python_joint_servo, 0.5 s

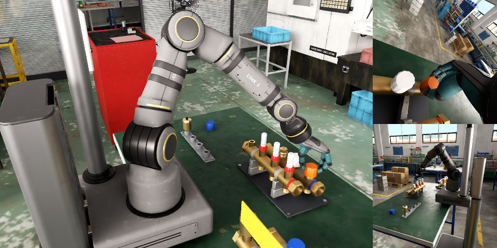R joints -44 28 -52 120 19 11 16, 501 -59 100, 0 3 -100, 84 -54 -2, 27, tips 14 19 105, 21 57 106, 6 59 105. Torso joints 591. Base. Camera -75 -594 620, 32 83 -46, 93 -37 -4
arm.servo_j([-0.768, 0.490, -0.914, 2.096, 0.340, 0.184, 0.286])
arm.gripper.move(0.027)
arm.move_thumb(0.014, 0.019, 0.105)
arm.move_index(0.021, 0.057, 0.106)
arm.move_middle(0.006, 0.059, 0.105)
torso.move(0.591)
base.move(0.000, 0.000, 0.000)

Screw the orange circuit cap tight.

arm.servo_j([-0.925, 1.146, -1.274, 1.589, 0.472, 1.142, 1.465])
arm.gripper.move(0.012)
arm.move_thumb(0.016, 0.042, 0.097)
arm.move_index(0.018, 0.043, 0.102)
arm.move_middle(0.005, 0.046, 0.101)
